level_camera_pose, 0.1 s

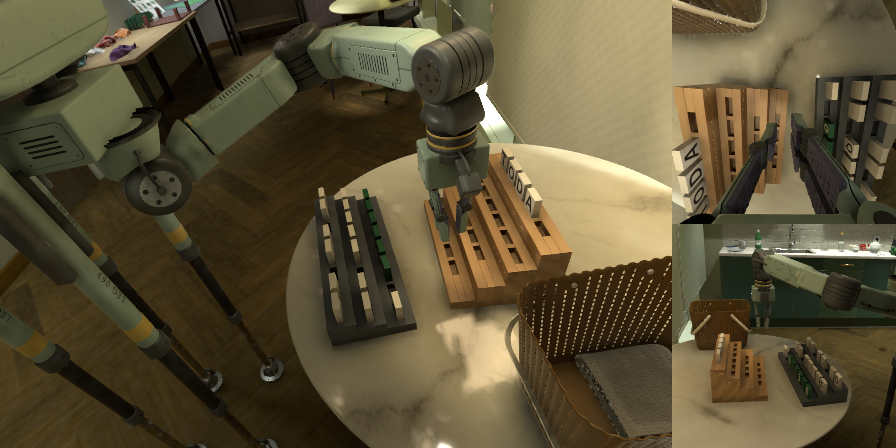R 105 412 432, 1 100 0, -100 1 -6, 17. Base. Camera 1346, -13 65 75, 98 19 0
R526603358501600500400501494017 B500500500

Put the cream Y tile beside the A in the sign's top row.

R514605353500600500400500491017
